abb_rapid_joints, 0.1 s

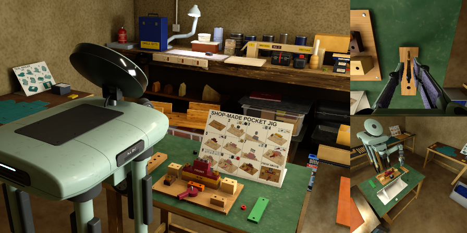R joints -89 100 72 125 71 98 139, 562 149 932, 0 0 -100, -1 100 0, 22. Torso joints 619. Base. Camera -629 -658 1691, 82 45 -36, 49 -87 2
MoveAbsJ [-88.7,100.2,71.6,125.3,70.8,98.3,139.4], vmax, fine, tool0;
g_MoveTo 21.8;
Set_torso [618.6];
Set_base [0.0,0.0,0.0];

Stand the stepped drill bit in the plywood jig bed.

g_MoveTo 0.0;
Set_base [0.0,-0.1,0.0];
